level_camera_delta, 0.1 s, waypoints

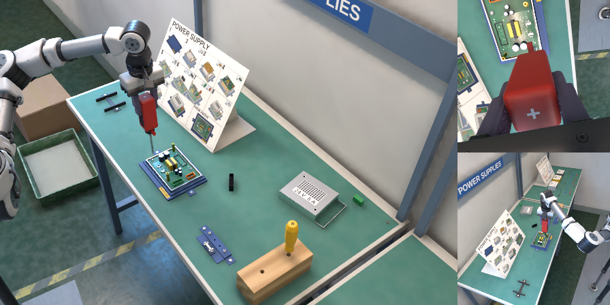R -231 843 1049, 0 100 0, -81 0 -59, 42. Base. Camera 1094, 0 70 72, 100 0 0

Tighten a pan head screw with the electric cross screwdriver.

R493513508500501500491 B500500500
